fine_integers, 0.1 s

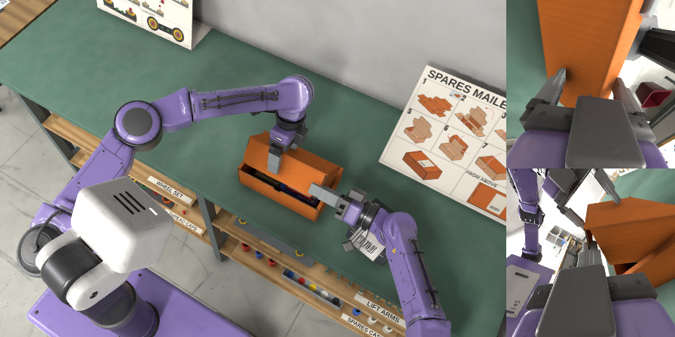R 525 -91 147, 0 100 0, 70 1 -71, 2. L 566 22 149, -19 0 -98, -98 0 19, 88. Base. Camera 37 -247 1131, 41 28 -87, 52 -85 -3
52520,-9065,14736,-14792,-6088,-6061,176,56640,2170,14949,21204,-21212,-1960,8783,0,0,0

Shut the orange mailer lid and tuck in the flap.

52525,-9076,14728,-14884,-6088,-6145,1276,56617,2183,14829,21194,-21212,-1961,8776,-4,0,1
